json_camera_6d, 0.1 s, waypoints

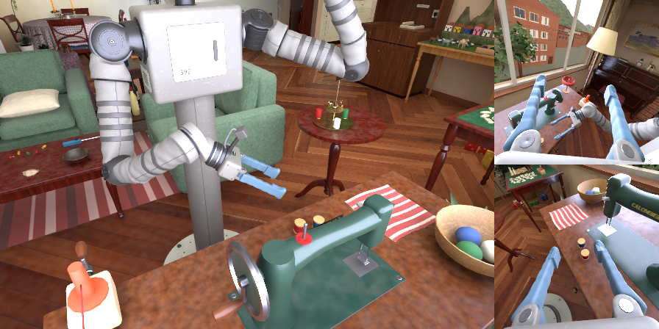R 76 46 783, 86 39 32, 8 53 -85, 74. L 112 -399 647, -42 60 -68, -91 -30 29, 124. Camera 1386, -1 -84 -55
{"right": {"position": [0.076, 0.046, 0.783], "rotation": [0.501, -0.755, -0.423, 0.079, 0.527, -0.846], "gripper": 0.074}, "left": {"position": [0.112, -0.399, 0.647], "rotation": [0.033, -0.739, -0.673, -0.907, -0.305, 0.291], "gripper": 0.124}}

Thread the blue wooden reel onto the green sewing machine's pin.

{"right": {"position": [0.143, 0.108, 0.820], "rotation": [0.562, -0.694, -0.449, 0.001, 0.544, -0.839], "gripper": 0.071}, "left": {"position": [0.112, -0.399, 0.647], "rotation": [0.033, -0.739, -0.672, -0.907, -0.306, 0.291], "gripper": 0.124}}
